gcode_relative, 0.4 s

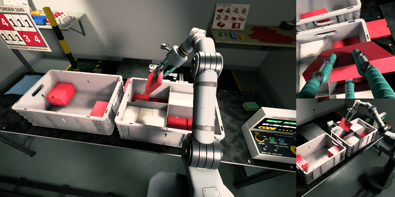R 671 241 346, -2 58 -81, 85 43 29, 45. Base. Head 10 49. Camera 18 181 871, 65 12 -75, 17 -98 0

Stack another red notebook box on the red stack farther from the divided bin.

G91 G1 X0.0 Y0.0 Z0.0 A0.0 B0.0 C0.0 S14.0
M100 (base) -4.5 93.3 0.0
